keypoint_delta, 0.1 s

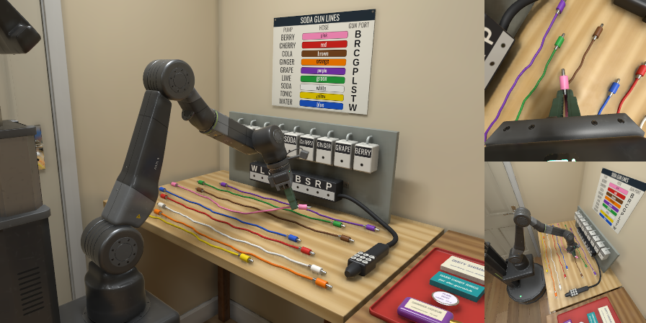R 165 434 1188, 37 93 -6, -16 0 -99, 7. Base. Camera 501, 0 24 97, 100 -1 0

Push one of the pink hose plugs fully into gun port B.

R491494512496500508505500522
